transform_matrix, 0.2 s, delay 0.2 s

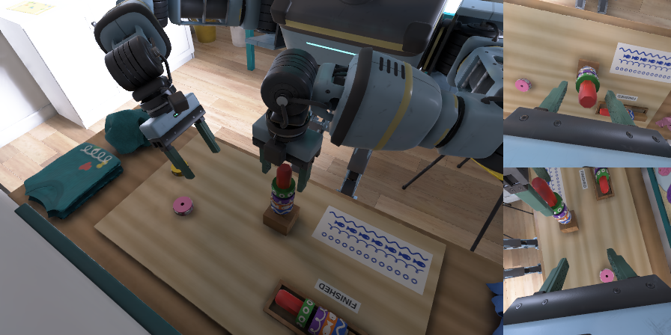R 560 -120 999, 0 49 -87, 100 0 0, 72. L 500 36 986, -1 0 -100, 6 100 0, 71. Base. Camera 818 192 1416, -53 -39 -75, -55 84 -4
right matrix: 0.000 1.000 -0.004 0.560 0.869 0.002 0.494 -0.120 0.494 -0.003 -0.869 0.999; gripper: 0.072
left matrix: -0.998 0.059 -0.008 0.500 0.059 0.998 -0.004 0.036 0.007 -0.005 -1.000 0.986; gripper: 0.071
base: 0.000 0.000 0.000

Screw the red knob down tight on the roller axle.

right matrix: 0.000 1.000 -0.004 0.560 0.870 0.002 0.494 -0.120 0.494 -0.003 -0.870 0.999
left matrix: -0.998 0.059 -0.007 0.491 0.059 0.998 -0.004 0.041 0.007 -0.005 -1.000 1.040
